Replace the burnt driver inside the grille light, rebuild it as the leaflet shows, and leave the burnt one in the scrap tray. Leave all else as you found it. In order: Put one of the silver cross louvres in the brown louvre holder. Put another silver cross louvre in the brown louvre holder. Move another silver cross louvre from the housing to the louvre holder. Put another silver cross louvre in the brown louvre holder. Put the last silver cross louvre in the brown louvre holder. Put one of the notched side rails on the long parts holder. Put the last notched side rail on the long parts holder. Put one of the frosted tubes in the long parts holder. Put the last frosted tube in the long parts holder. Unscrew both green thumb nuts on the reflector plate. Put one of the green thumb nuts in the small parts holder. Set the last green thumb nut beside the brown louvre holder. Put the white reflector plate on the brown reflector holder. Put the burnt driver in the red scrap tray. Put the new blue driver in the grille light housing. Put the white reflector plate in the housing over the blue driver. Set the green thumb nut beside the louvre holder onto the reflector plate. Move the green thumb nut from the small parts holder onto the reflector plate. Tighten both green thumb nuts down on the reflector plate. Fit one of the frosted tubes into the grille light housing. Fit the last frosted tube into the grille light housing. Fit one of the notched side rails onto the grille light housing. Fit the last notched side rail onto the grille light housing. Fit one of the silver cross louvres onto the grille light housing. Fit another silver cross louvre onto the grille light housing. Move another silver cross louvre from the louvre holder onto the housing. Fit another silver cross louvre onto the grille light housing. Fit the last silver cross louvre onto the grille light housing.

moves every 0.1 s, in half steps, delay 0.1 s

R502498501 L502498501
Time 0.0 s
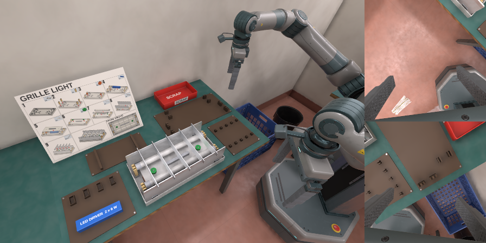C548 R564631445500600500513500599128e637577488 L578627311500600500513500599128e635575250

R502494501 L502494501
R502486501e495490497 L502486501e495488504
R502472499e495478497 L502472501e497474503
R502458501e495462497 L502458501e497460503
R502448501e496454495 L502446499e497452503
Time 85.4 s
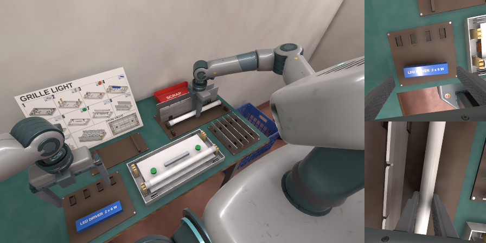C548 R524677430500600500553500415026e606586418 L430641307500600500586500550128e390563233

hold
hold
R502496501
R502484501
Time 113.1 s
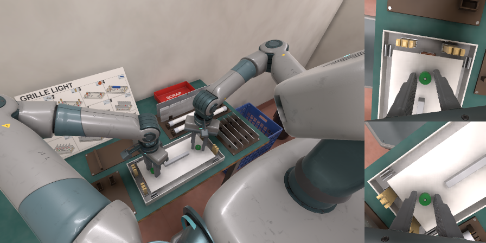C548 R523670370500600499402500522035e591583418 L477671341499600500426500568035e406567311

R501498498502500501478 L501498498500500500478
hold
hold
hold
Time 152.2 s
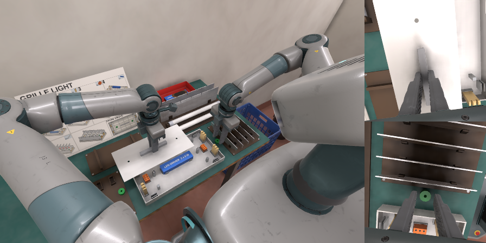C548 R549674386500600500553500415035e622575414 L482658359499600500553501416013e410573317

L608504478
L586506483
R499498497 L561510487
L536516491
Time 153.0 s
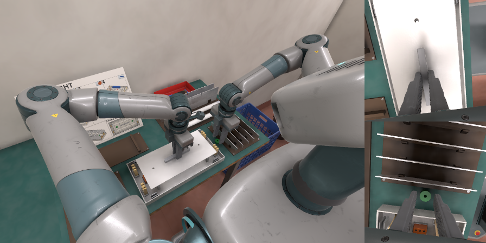C548 R549674386500600500553500415035e622575414 L500664356500600500553500415013e422577330

hold
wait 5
L497498498
hold
hold
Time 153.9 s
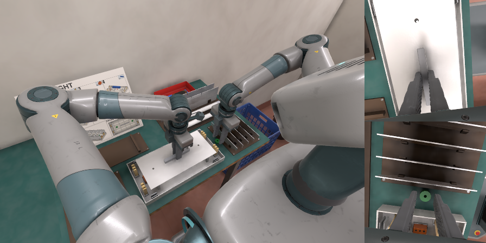C548 R549674386500600500553500415035e622576414 L500664356500600500553500415013e422577330

hold
L502502497
L502510497
L502518497
L501522498
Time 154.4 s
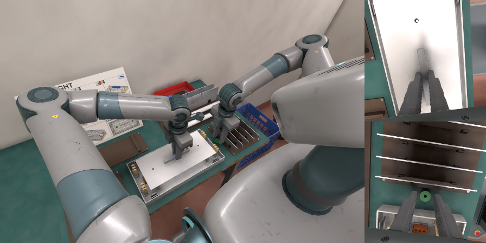C548 R549674386500600500553500415035e622576414 L500665355500600500553500415013e422578330

L499522497
L499522497
L499518497
L499512497501502498521
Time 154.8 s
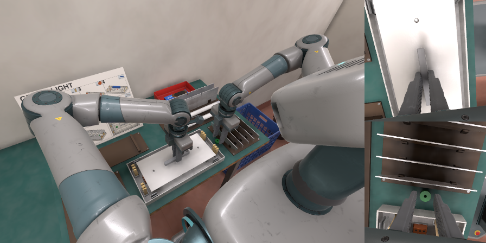C548 R549674386500600500553500415035e622576414 L500670355500600500553500415013e422581330

hold
hold
L499500497500500500500
L501498498
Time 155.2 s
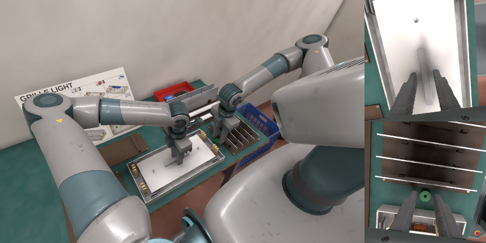C548 R549674386500600500553500415035e622575414 L500671355501600500553500415034e422582330

L501490498
L501480498
L499468497
L498462496
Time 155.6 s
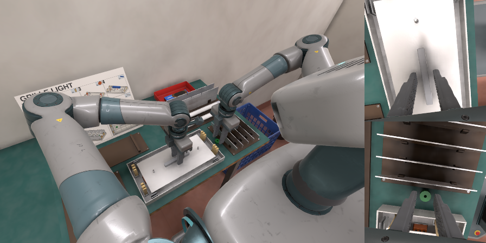C548 R549674386500600500553500415035e622576414 L500669356500600500553500415034e422580330

L491464492
L480468486
L461474475e467474465
L442478461e451476446
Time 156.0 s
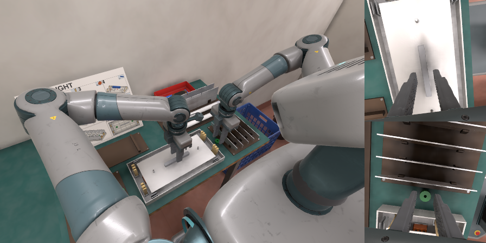C548 R549674386500600500553500415035e622575414 L498663354500600500553500415034e419576327

L422482447e433484424
L408484439
L401488435
L400490434
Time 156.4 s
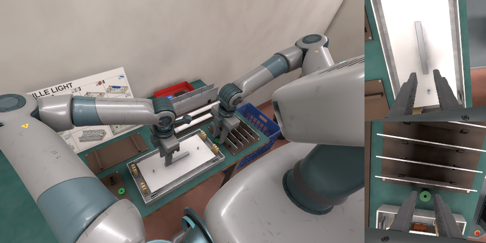C548 R549674386500600500553500415035e622575414 L484660346501600500553500415034e406574311

L400496434
L398500436
L400510434e444508370
L400520437e453514370
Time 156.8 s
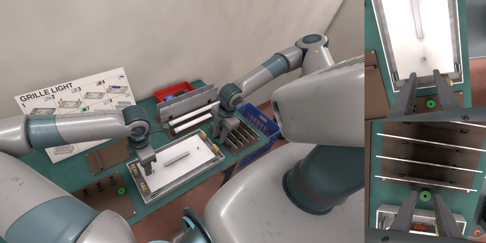C548 R549674386500600500553500415035e622575414 L466660335501600500553500415034e394575288

L410540440e461528380
L421556449e472538398
L443560459
L462550473
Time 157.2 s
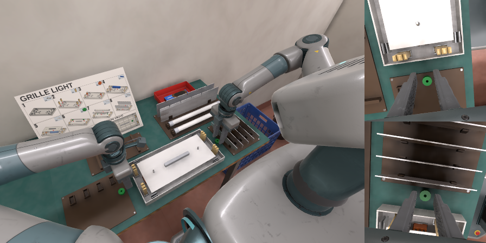C548 R548674386500600500553500415035e622576414 L451667325501600500553500415034e388580269

L480530486
hold
hold
hold
